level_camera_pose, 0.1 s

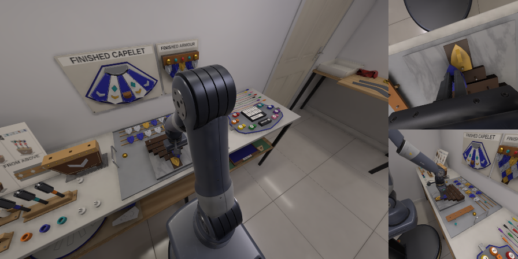R -93 607 404, 0 100 0, -89 0 -47, 8. Base. Camera 675, 0 72 70, 100 0 0
R477652351500600500411500453008 B500500500

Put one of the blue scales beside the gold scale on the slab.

R477653351500600500412500453005
